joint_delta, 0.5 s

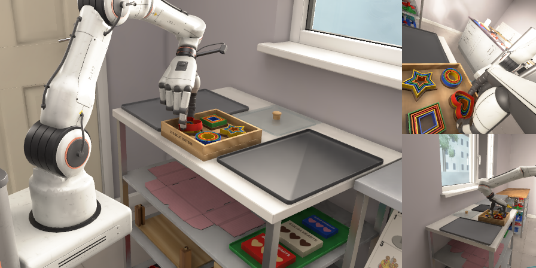R joints -9 24 87 -61 133 117, 520 0 909, 0 -5 -100, -91 -42 2, 45, tips 21 20 177, 21 111 178, 9 62 104, -14 57 92, -30 56 84. Torso joints 384. Base. Camera -435 -804 1391, 72 57 -39, 63 -78 3

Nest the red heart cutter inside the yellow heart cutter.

R529514482521518429498t501502500i500499500m500500500r500499499l500500500 B500500500
